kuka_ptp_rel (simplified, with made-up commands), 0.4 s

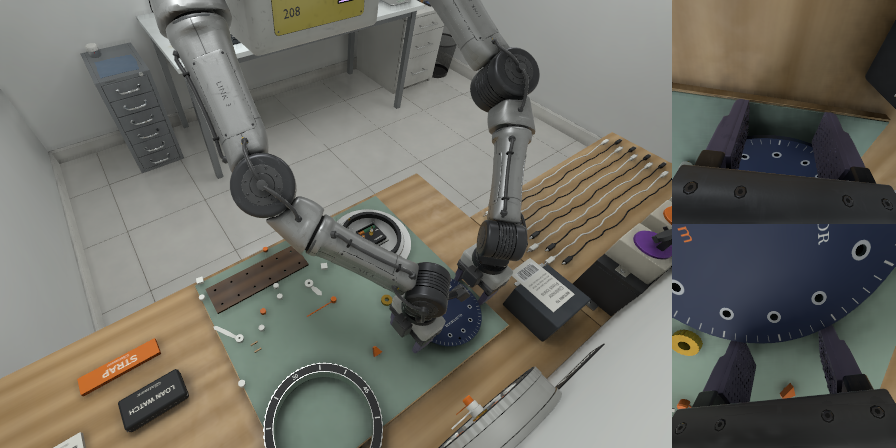R joints 48 9 -72 47 52 -70 -52, 572 -96 36, 0 0 -100, 100 0 0, 60. L joints 58 10 -100 48 74 -59 -46, 573 100 37, 0 0 -100, 100 -1 0, 60. Torso joints 568. Base. Camera 736 -409 756, -52 37 -77, 56 83 2

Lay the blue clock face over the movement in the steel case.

R: PTP_REL {A1 0.21, A2 0.25, A3 0.08, A4 0.86, A5 -0.03, A6 -0.62, A7 0.41}
L: PTP_REL {A1 0.33, A2 0.20, A3 0.05, A4 0.85, A5 -0.18, A6 -0.40, A7 0.59}
L: GRIP(60.0)
